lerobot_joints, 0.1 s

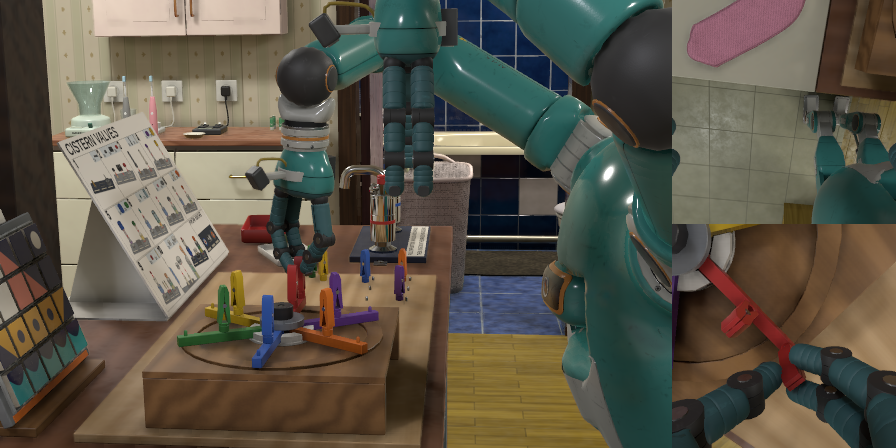R joints 142 59 -97 104 115 -83 116, 474 -96 141, 5 -4 -100, 70 -72 6, 2, tips 0 -9 145, 12 11 146, -12 9 146. L joints 169 94 -97 108 -48 116 -35, 344 296 325, 0 0 -100, 0 -100 0, 126, tips 0 75 145, 12 -74 147, -12 -74 147. Torso joints 392. Base. Camera 353 1223 466, 6 -98 -20, -100 -6 -2
{"right_j1.pos": 142.5, "right_j2.pos": 59.0, "right_j3.pos": -97.1, "right_j4.pos": 104.2, "right_j5.pos": 115.1, "right_j6.pos": -82.7, "right_j7.pos": 115.8, "right_grip.pos": 1, "right_thumb_x.pos": 0.0, "right_thumb_y.pos": -8.8, "right_thumb_z.pos": 144.7, "right_index_x.pos": 11.5, "right_index_y.pos": 11.4, "right_index_z.pos": 146.4, "right_middle_x.pos": -11.5, "right_middle_y.pos": 8.5, "right_middle_z.pos": 145.7, "left_j1.pos": 168.8, "left_j2.pos": 93.9, "left_j3.pos": -97.2, "left_j4.pos": 108.0, "left_j5.pos": -48.1, "left_j6.pos": 116.0, "left_j7.pos": -35.2, "left_grip.pos": 100, "left_thumb_x.pos": 0.0, "left_thumb_y.pos": 75.1, "left_thumb_z.pos": 145.4, "left_index_x.pos": 11.5, "left_index_y.pos": -74.1, "left_index_z.pos": 146.5, "left_middle_x.pos": -11.5, "left_middle_y.pos": -74.1, "left_middle_z.pos": 146.5, "t1.pos": 392.5, "forward.pos": 0.0, "left.pos": 0.0, "turn_left.pos": 0.0}

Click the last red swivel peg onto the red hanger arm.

{"right_j1.pos": 142.1, "right_j2.pos": 58.8, "right_j3.pos": -97.3, "right_j4.pos": 104.4, "right_j5.pos": 114.8, "right_j6.pos": -82.4, "right_j7.pos": 116.0, "right_grip.pos": 4, "right_thumb_x.pos": 0.0, "right_thumb_y.pos": -11.5, "right_thumb_z.pos": 144.7, "right_index_x.pos": 11.5, "right_index_y.pos": 13.4, "right_index_z.pos": 146.4, "right_middle_x.pos": -11.5, "right_middle_y.pos": 11.0, "right_middle_z.pos": 145.7, "left_j1.pos": 168.8, "left_j2.pos": 93.9, "left_j3.pos": -97.2, "left_j4.pos": 108.0, "left_j5.pos": -48.1, "left_j6.pos": 116.0, "left_j7.pos": -35.3, "left_grip.pos": 100, "left_thumb_x.pos": 0.0, "left_thumb_y.pos": 75.1, "left_thumb_z.pos": 145.4, "left_index_x.pos": 11.5, "left_index_y.pos": -74.1, "left_index_z.pos": 146.5, "left_middle_x.pos": -11.5, "left_middle_y.pos": -74.1, "left_middle_z.pos": 146.5, "t1.pos": 392.3, "forward.pos": 0.0, "left.pos": 0.0, "turn_left.pos": 0.0}
